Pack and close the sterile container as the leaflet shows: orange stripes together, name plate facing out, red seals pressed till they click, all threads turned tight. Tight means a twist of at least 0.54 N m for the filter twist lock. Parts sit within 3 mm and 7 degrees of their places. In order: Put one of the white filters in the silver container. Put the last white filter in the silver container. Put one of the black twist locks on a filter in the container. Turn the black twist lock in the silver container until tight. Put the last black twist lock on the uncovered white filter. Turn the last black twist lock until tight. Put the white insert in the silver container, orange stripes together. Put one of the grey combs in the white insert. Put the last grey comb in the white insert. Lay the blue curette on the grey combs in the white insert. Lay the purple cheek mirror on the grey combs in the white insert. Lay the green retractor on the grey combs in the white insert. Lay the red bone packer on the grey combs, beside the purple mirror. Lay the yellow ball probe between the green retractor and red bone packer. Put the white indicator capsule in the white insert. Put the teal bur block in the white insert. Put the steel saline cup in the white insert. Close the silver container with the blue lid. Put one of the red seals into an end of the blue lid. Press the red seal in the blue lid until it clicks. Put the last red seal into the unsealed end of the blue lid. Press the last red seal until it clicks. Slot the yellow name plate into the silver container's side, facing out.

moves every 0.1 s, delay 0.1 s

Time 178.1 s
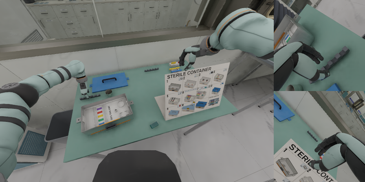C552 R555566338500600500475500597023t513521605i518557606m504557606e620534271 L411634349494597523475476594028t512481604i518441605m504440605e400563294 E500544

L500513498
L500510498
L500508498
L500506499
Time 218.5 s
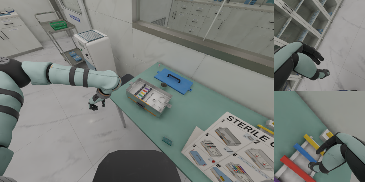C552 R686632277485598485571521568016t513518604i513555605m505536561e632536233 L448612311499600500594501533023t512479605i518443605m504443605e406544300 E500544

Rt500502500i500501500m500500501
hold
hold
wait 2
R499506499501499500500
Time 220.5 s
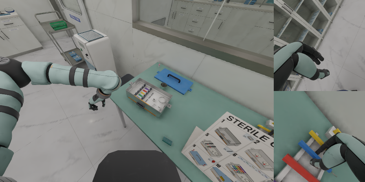C552 R686640277485598486570520569006t513526604i513552605m505537562e633542235 L448612311499600500594501533023t512479605i518443605m504443605e406544300 E500544

Rt499504500i500495500
Rt500502499i500498499
Rt500503499i500497499m500500498
Rm500500497
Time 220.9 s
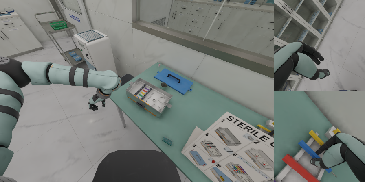C552 R686640277485598486570520569003t513527604i513549606m505537562e633542235 L448612311499600500594501533023t512479605i518443605m504443605e406544300 E500544

Rt501505499i501496499
Rm500500498
hold
R499496499
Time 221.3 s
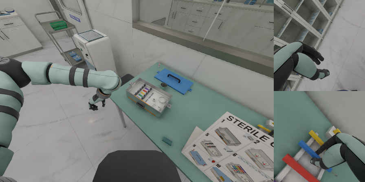C552 R686640277485598486570520569003t513528604i514549606m505537559e633542235 L448612311499600500594501533023t512479605i518443605m504443605e406544300 E500544

R499489499
R499480499
R499471499
R499467499
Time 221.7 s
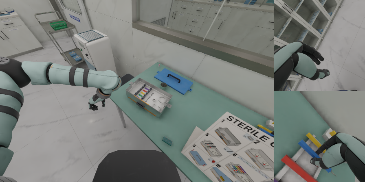C552 R686634277485598486570520569003t513528604i514549606m505537559e633539234 L448612311499600500594501533023t512479605i518443605m504443605e406544300 E500544

R499471499
R499479499
R499488499
hold
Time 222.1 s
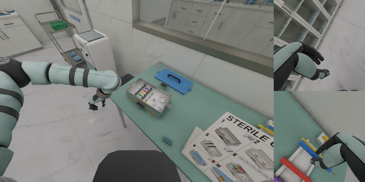C552 R686624277486598486570520569003t513528604i514549606m505537559e631531232 L448612311500600500594500533023t512479605i518443605m504443605e406544300 E500544

hold
hold
hold
R496497501
R492495505500499500500
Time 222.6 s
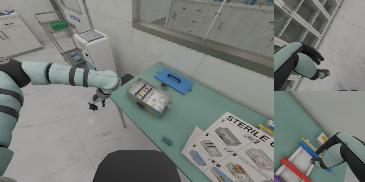C552 R685624277485598486570520569003t513528604i514549606m505537559e631530231 L448612311499600500594501533023t512479605i518443605m504443605e406544300 E500544

R487493510500498500500
R481491515500496500500
R473487520500495500500
R464481526500493500500
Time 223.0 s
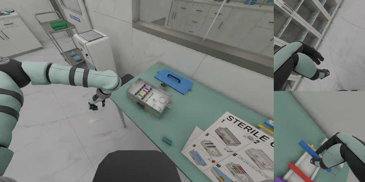C552 R679621283486598485567521572003t513528604i514549606m505537559e630528231 L448612311499600500594501533023t512479605i518443605m504443605e406544300 E500544

R448472533500489501500
R431459537500484501500e493482488
R425449532501481500500e494485482
R431448521501481500500e495491480
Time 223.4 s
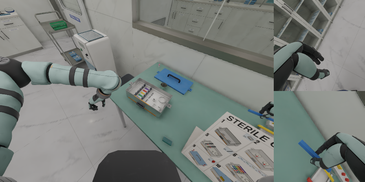C552 R654607298490598483552520583003t513528604i514549606m505537559e627520228 L448612311499600500594501533023t512479605i518443605m504443605e406544300 E500544

R440451510500482501500e497497481
R447454502499483502500e498502481
R453456496499484502500e500506482
R459460492500485501500e501510483
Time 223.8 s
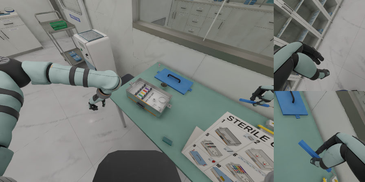C552 R630586302495598481528520594003t513528604i514549606m505537559e626517218 L448612311499600500594501533023t512479605i518443605m504443605e407543300 E500544

R465463489500487501500e502512486
R471467487499488502500e503514489
R477471486499490501500e503515492
R481476487499492501500e503514495
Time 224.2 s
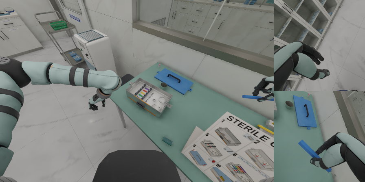C552 R616571298498598480510520597003t513528604i514549606m505537559e626522211 L448612311499600500594501533023t512479605i518443605m504443605e407543300 E500544

R485480488499494501500e503513497
R489483490499496501500e503510499
R492487492499497501500e502506500
R494492494500498501500e501504501
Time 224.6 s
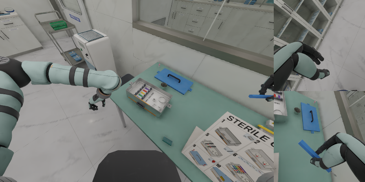C552 R610564293500598480503520598003t513528604i514549606m505537559e627528208 L448612311499600500594501533023t512479605i518443605m504443605e407543300 E500544

R497496497
hold
R499498499
hold
hold
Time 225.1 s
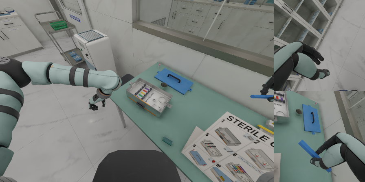C552 R610563292499598480501520598003t513528604i514549606m505537559e627529208 L448612311499600500594501533023t512479605i518443605m504443605e407544300 E500544

R492502502500501500500 L499490499
R482507506499503500500 L499478499e503476499
R472512511499505500500 L499467499e503467497
R463517516499506500500 L499458499e502458493
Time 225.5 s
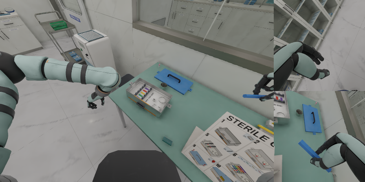C552 R605565295499598479505521598003t513528604i514549606m505537559e628528211 L448606312500600500594500533023t512479605i518443605m504443605e407539300 E500544

R457520518499507500500 L499461499e503461492
R454521519499508500500 L499470500e502473493
R454521520499508500500 L499482500
R453522520500508500500 L499493499
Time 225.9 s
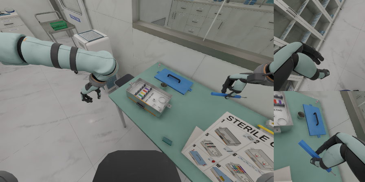C552 R586575304496597477516524596003t513528604i514549606m505537559e629524228 L448591312500600500594500533023t512479605i518443605m504443605e407523296 E500544

R454522519500508500500
R454521519499508501500
R454521520499508501500
R454522520500508501500e470504560
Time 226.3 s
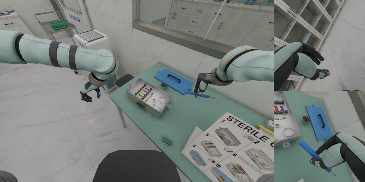C552 R566585313493597475527526593003t513528604i514549606m505537559e625524256 L449590311499600500594500533023t512479605i518443605m504443605e408522296 E500544

R454522519500508501500e464504556
R454521519500508500500 L499499499500500499500
R454521520500508500500
R454522520499508501500
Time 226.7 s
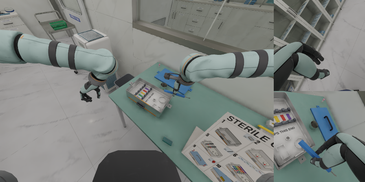C552 R546596322490596475538527588003t513528604i514549606m505537559e610525281 L449590311500600500594500533023t512479605i518443605m504443605e408522295 E500544

R455522520499508501500
R455521520500508501500
R455521520500508501500
R456521520500508501500
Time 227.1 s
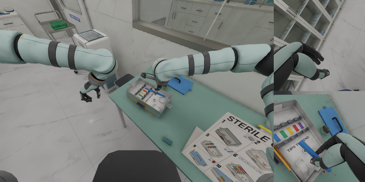C552 R526606331486596475549529582003t513528604i514549606m505537559e590531297 L449590311500600500594500533023t512479605i518443605m504443605e408522295 E500544

R457521519500508501500
R459520518500508501500
R467516515500506501500
R477510511501504501500
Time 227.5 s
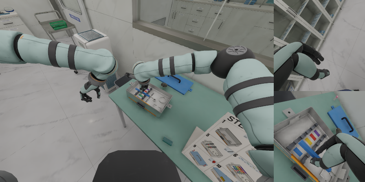C552 R507616339483595475558531576003t513528604i514549606m505537559e568539305 L449590311500600500594500533023t512479605i518443605m504443605e408522295 E500544

R488504506501503501500
hold
R501499500
hold
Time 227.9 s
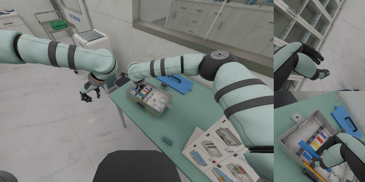C552 R502618342481595476560531574003t513528604i514549606m505537559e561543306 L449590311500600500594500533023t512479605i518443605m504443605e408522295 E500544

hold
hold
R501498499
R503498499
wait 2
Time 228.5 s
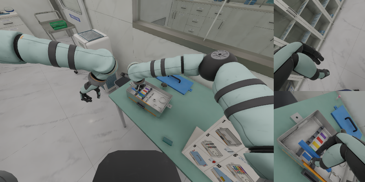C552 R503618342481595476560531574003t513528604i514549606m505537559e561543306 L449590311500600500594500533023t512479605i518443605m504443605e408522295 E500544

hold
R500509500499500499500
R499519501498500498500
R499521500
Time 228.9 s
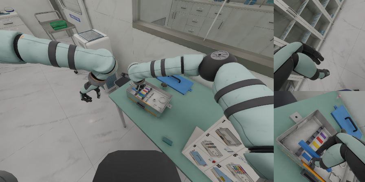C552 R503620342481595475560531574003t513528604i514549606m505537559e560544306 L449590311500600500594500533023t512479605i518443605m504443605e408522295 E500544

R500519500
R501514499
R501510498t501503499i500497499m500500499 L501498498
Rt500501500i500499500m500500499
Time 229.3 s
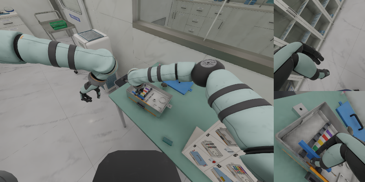C552 R503629343483595474561531573003t513528604i514549606m505537559e558550306 L449590311500600500594500533023t512479605i518443605m504443605e408522295 E500544

R501500499t500499500i500501500m500500501
Rt500499500i500501500m500500501
Rt500498500i500502500
Rt500497500i500503500
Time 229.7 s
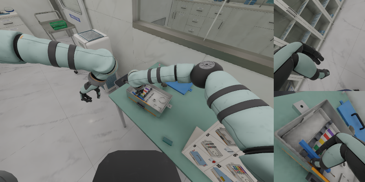C552 R503631343483595474561531573005t513526605i513550606m505537559e558552306 L449590311500600500594500533023t512479605i518443605m504443605e408522295 E500544

Rt500497500i500504500
Ri500504500m500500501
Rt500499500
hold
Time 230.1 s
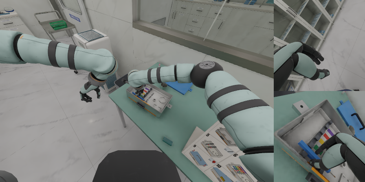C552 R503631343483595474561531573009t513524604i514554606m505537560e558552306 L449590311500600500594500533023t512479605i518443605m504443605e408522295 E500544

hold
R500498499
R500496499
R500494499
R501492499i499500500m500500501
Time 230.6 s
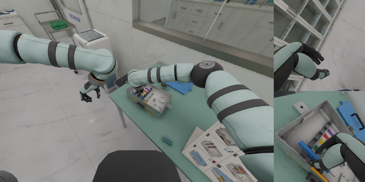C552 R502630343483595474561531573010t513524604i514555606m505537560e558551306 L449590311500600500594500533023t512479605i518443605m504443605e408522295 E500544

R501487499
R501485499m500500501
R501490499m500500501
hold
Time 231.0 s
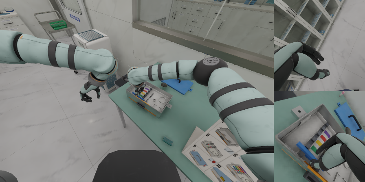C552 R503625343483595474561531573010t513523605i513555606m505537561e559548306 L449590311500600500594500533023t512479605i518443605m504443605e408522295 E500544

hold
hold
L500496499500506500500e502495499
L500494499500513500500e502493498
L500494498500519500500e499498498
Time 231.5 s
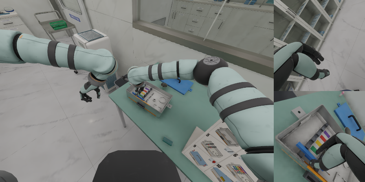C552 R503625343483595474561531573010t513523605i513555606m505537562e559548306 L449590311500600500596500529023t512479605i518443605m504443605e408521295 E500544

L500496499500524500500
L501498499500527500500
L501499499500528500500
L500499499500528500500
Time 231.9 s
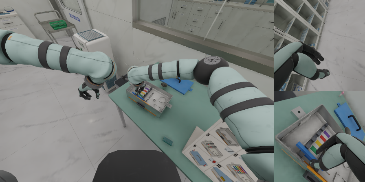C552 R503625343483595474561531573010t513523605i513555606m505537562e559548306 L449588311500600499600500495023t512479605i518443605m504443605e406521294 E500544

L500499499501528500500
L501499498501527500500
L501498498500525500500
L500498499500520500500
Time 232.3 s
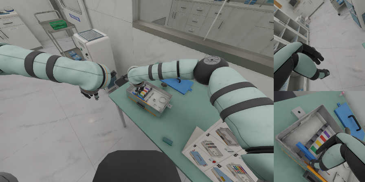C552 R503625343483595474561531573010t513523605i513555606m505537562e559548306 L449588311500600500588500453023t512479605i518443605m504443605e399527292 E500544

L500499499500514500500
L501499499500507500500
hold
hold
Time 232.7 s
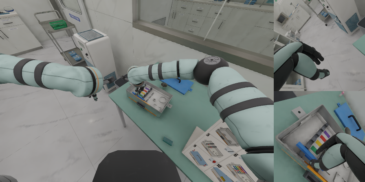C552 R503625343483595474561531573010t513523605i513555606m505537562e559548306 L449588311500600500576500435023t512479605i518443605m504443605e394533290 E500544

hold
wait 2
L502499498
hold
hold
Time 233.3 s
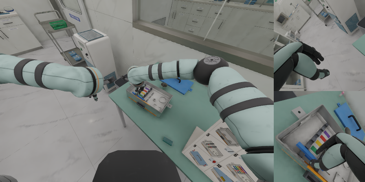C552 R503625343483595474561531573010t513523605i513555606m505537562e559548306 L449589311500600500576500435023t512479605i518443605m504443605e394533290 E500544

L501498499
hold
R501496499t500498500i500502500
R501486499
R500473498501500499500
R500458498504500497500
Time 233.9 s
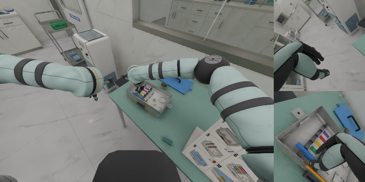C552 R503622343483595474561531573012t513522605i513557606m505537562e559546306 L449588311500600500576500435023t512479605i518443605m504443605e394532290 E500544

R500448498508500495500
R500445497512500492500m500499501
R499447497514500490500
R499457498512500491500
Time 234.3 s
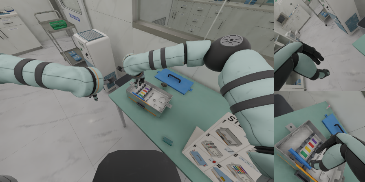C552 R502602343490599486562517576013t513522605i513557606m505537562e558530304 L449588311500600500576500435023t512479605i518443605m504443605e394532290 E500544

R500471499509500494500
R501485499505500497500
hold
hold
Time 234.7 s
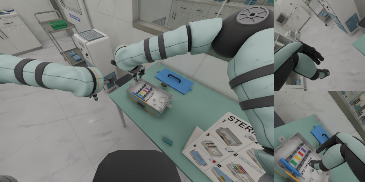C552 R503589343500600500563500577013t513522604i513557606m505536563e555519301 L449588311500600500576500435023t512479605i518443605m504443605e395533290 E500544

hold
B499499500
B494494500
B485485500
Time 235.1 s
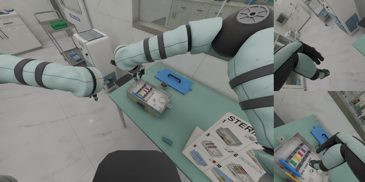C552 R503589343500600500563500577013t513522604i513557606m505536563e554519301 L449589311500600500576500435023t512479605i518443605m504443605e395532290 E500544

B475475500
B467467500
B461462500
B459460500
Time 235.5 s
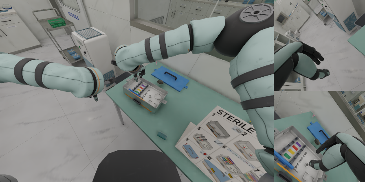C552 R504589342500600500563500577013t513522604i513557606m505536563e557518299 L450589310500600500576499435023t512479605i518443605m504443605e397531289 E500544

B461461499
B466466499
B472473500
B481482500
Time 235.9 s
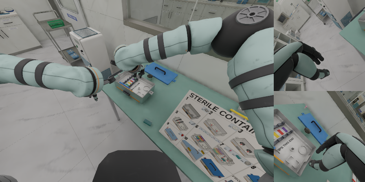C552 R502589343499600500563500577013t513522604i513557606m505536563e553519303 L448588311500600500576500435023t512479605i518443605m504443605e393533291 E500544

B492492500
hold
hold
hold
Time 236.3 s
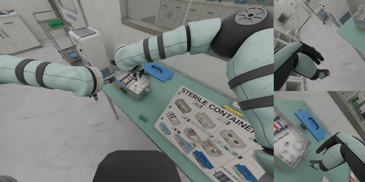C552 R502589344499600500563500577013t513522604i513557606m505536563e553520303 L448588312500600500576500435023t512479605i518443605m504443605e393533291 E500544

hold
hold
hold
hold
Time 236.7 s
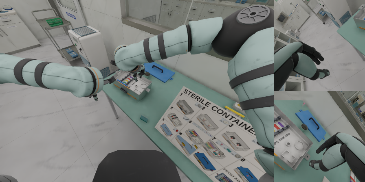C552 R503589343500600500563500577013t513522604i513557606m505536563e555519301 L449588311500600500576500435023t512479605i518443605m504443605e395532290 E500544

hold
hold
R511500505500495500500
R524501512500490501500
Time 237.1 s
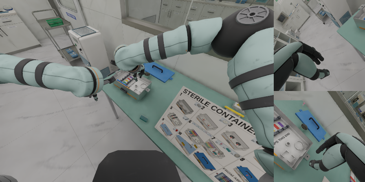C552 R503589343500600500563500577013t513522604i513557606m505536563e554519301 L449589311500600500576500435023t512479605i518443605m504443605e395533290 E500544

R536503518499485501500
R545504522499480501500
R550505524499477501500
R552505523499476500500
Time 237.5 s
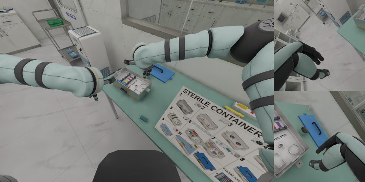C552 R517591351499600498544502590013t513522604i513557606m505536563e573525301 L449588311500600500576500435023t512479605i518443605m504443605e395532290 E500544

R553505521498475500500
R553506518498474500500
R554506515499472500500
R554506512499471500500
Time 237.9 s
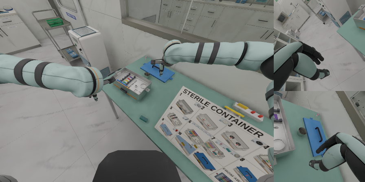C552 R540594360499600495508505600013t513522604i513557606m505536563e597534294 L449588311500600500576500435023t512479605i518443605m504443605e394532290 E500544

R554506508498471500500
R552506505498471499500
R551506501499470499500
R549506496499470499500
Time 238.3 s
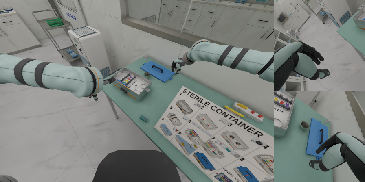C552 R564597365502600492465508593013t513522604i513557606m505536563e610541284 L449588311500600500576500435023t512479605i518443605m504443605e394533290 E500544

R547506491499470498500
R546507487499470498500
R545507483499471498500
R543506479499471498500
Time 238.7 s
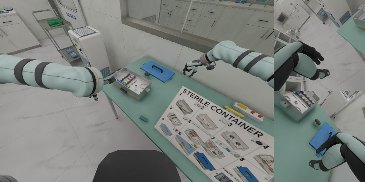C552 R586600361507599493428510568013t513522604i513557606m505536563e616547279 L449588311500600500576500435023t512479605i518443605m504443605e394532290 E500544

R541506474499470498500
R540506470499470497500
R538506466499470497500e505501493
R537507462499470497500
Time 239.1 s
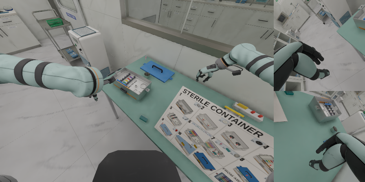C552 R605604351512599496405513530013t513522604i513557606m505536563e618551275 L449588311500600500576500435023t512479605i518443605m504443605e394532290 E500544

R535506458499471497500
R533506454500472497500
R531506451500472497500
R529506450499473497500
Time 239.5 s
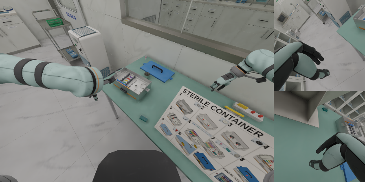C552 R621607333516599503402516487013t513522604i513557606m505536563e624550267 L449588311500600500576500435023t512479605i518443605m504443605e394532290 E500544

R527507449499474497500
R524510448500475498500
R521514448500477498500
R519519451500479498500
